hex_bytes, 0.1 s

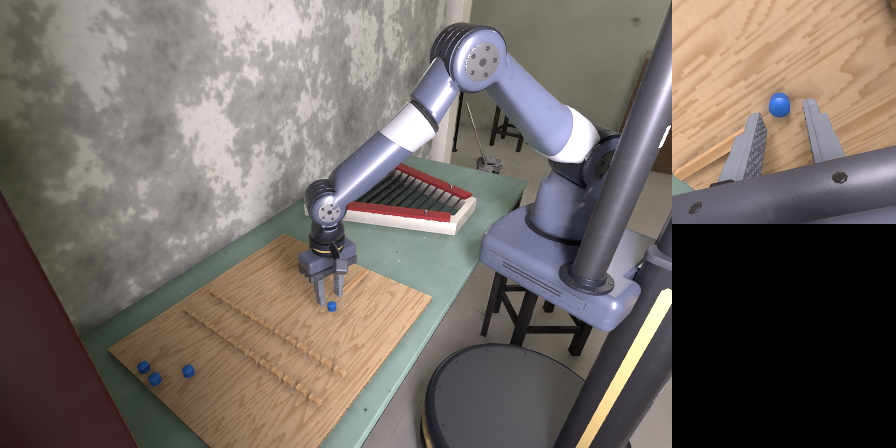R -29 563 623, 0 100 0, -82 0 -58, 34. Base. Camera 615, -1 53 85, 100 3 0

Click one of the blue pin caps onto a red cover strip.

8047F5801800800800B0B800800800
